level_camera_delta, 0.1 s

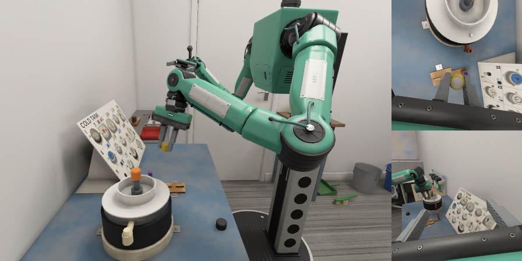R -94 39 1161, -41 8 -91, -90 -21 38, 110. L -87 267 618, -23 97 -11, -94 -19 29, 23. Base. Camera 471, 1 32 95, 100 -4 0

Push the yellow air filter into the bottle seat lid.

R500500500500500500500 L476495470494474490477 B500500500
